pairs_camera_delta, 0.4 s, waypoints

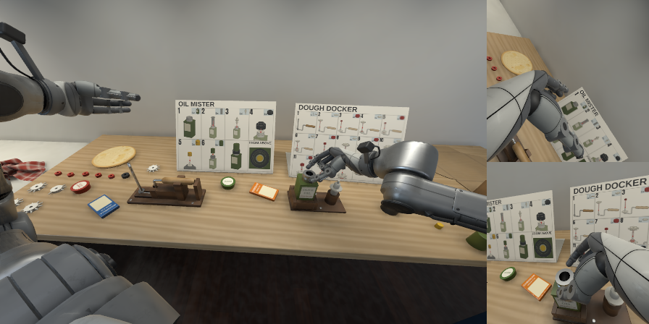R 215 32 556, -67 51 54, 17 -60 78, 29, tips 13 19 134, 16 82 135, 7 47 75, -11 44 67. L -298 -169 460, 75 -17 64, 66 15 -73, 104, tips 9 10 133, 25 -112 135, 6 -113 135, -11 -113 131. Base. Camera 493, 0 -81 -59

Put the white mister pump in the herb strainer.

R: position x=-1 y=-1 z=-2 rotation rx=-0.1 ry=+0.0 rz=+0.0 grip=-1 thumb thumb_x=+1 thumb_y=+1 thumb_z=+0 index index_x=+0 index_y=+0 index_z=+0 middle middle_x=-1 middle_y=+0 middle_z=+5 ring ring_x=+0 ring_y=-1 ring_z=+4 | L: position x=+0 y=+0 z=+0 rotation rx=+0.1 ry=+0.0 rz=+0.0 | base forward=+0 left=+0 turn_left=+0.0
